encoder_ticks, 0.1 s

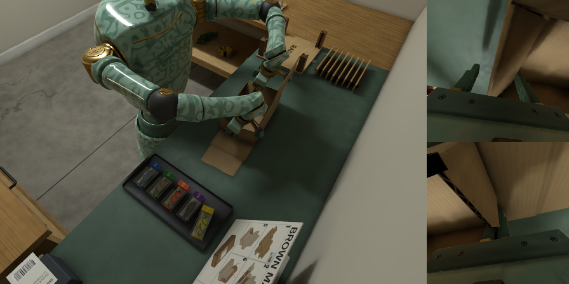R joints 109 8 -111 70 154 -105 82, 496 -42 18, -37 -5 -93, 13 -99 0, 2. L joints 100 41 -90 100 139 -115 106, 473 181 48, -23 -4 -97, 14 -99 1, 73. Torso joints 237. Base. Camera 817 -554 817, -35 45 -82, 79 62 0
3285,2134,780,2848,3796,850,2985,2,3186,2514,1030,3191,3633,738,3254,73,237,0,0,2048

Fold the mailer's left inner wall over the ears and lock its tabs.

3269,2122,772,2815,3828,824,2980,0,3166,2514,1012,3161,3680,726,3231,72,236,0,0,2048
